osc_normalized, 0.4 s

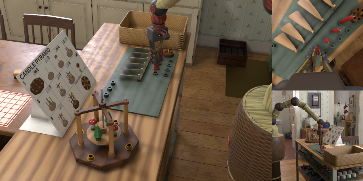R 580 -393 92, 0 0 -100, -74 -68 0, 11. Base. Camera 365 1044 907, 18 -80 -57, -97 -23 2

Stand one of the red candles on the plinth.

[0.239, 0.408, 0.237, 0.000, 0.004, -0.192, 1.00, 0.000, 0.000, 0.000]
